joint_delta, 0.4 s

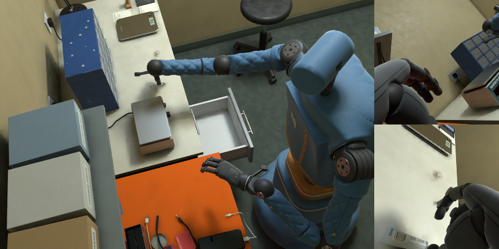R joints 69 29 -20 49 -5 -106 88, 633 -552 495, -1 0 -100, -24 -97 1, 22, tips 17 20 108, 26 73 109, 6 44 75, -13 40 67. L joints 30 31 -33 131 24 -41 18, 526 46 592, 53 -49 -69, -52 45 -72, 50, tips 17 -14 124, 27 -80 125, 6 -80 125, -16 -81 121. Torso joints 242. Camera 645 697 1946, -4 -54 -84, -97 23 -10

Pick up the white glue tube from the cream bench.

R508492501474494503518501t500500500i500500500m500500500r500500500 L500500500500501500500499t500500500i500499500m500500500r500500500
